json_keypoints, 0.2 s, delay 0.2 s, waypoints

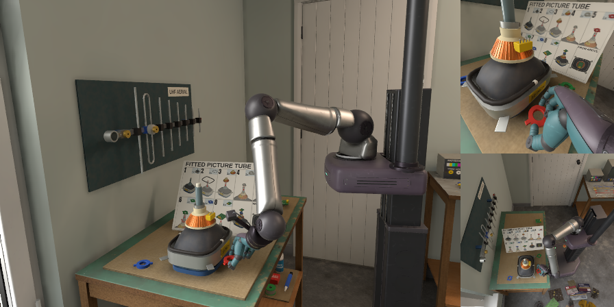R 456 263 43, 51 10 -86, 19 -98 0, 23, tips 17 20 106, 17 73 107, 6 44 69, -10 40 61, -21 39 55. Base. Camera 243 1130 552, 22 -96 -18, -98 -22 -3
{"arm": {"points": [395.4, 251.9, 145.9, 451.9, 284.6, 42.9, 460.2, 242.1, 43.0], "thumb": [16.6, 20.1, 106.5], "index": [16.6, 73.3, 107.3], "middle": [6.1, 43.6, 69.1], "ring": [-9.8, 39.7, 60.9], "little": [-20.7, 39.4, 55.0]}, "base": [0.0, 0.0, 0.000]}

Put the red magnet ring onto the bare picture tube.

{"arm": {"points": [396.3, 251.6, 263.2, 455.1, 276.7, 160.6, 460.6, 248.8, 160.9], "thumb": [17.1, 26.9, 105.1], "index": [17.5, 67.3, 105.4], "middle": [6.1, 43.6, 64.2], "ring": [-9.8, 40.7, 57.9], "little": [-21.1, 40.5, 51.9]}, "base": [-0.3, -0.1, 0.000]}
